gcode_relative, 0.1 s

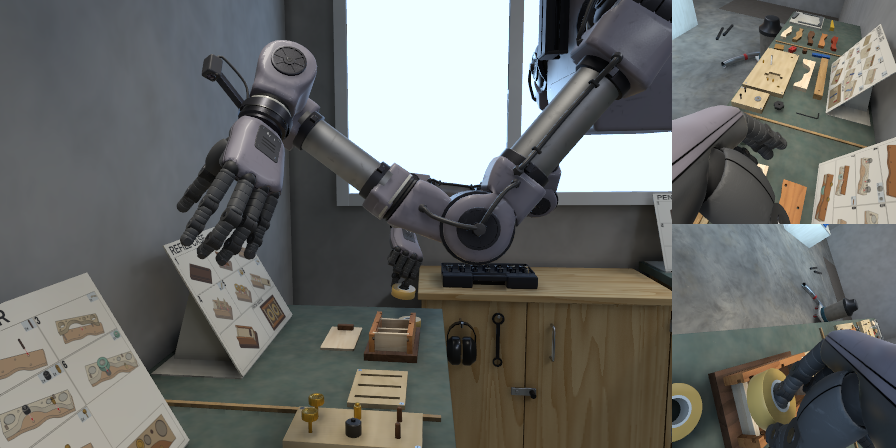R 380 -325 118, 37 15 -91, -49 87 -6, 2, tips 14 34 124, 21 57 125, 5 45 63, -12 42 56, -28 40 51. L 572 420 366, 63 13 -77, 49 -84 25, 96, tips 15 12 123, 26 -105 124, 5 -106 125, -16 -106 122, -40 -102 103. Base. Camera 315 1000 439, 16 -98 -13, -99 -16 -2

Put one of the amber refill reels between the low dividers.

T1 G91 G1 X3.7 Y14.7 Z-3.2 A-0.2 B-0.3 C0.6 S0.0
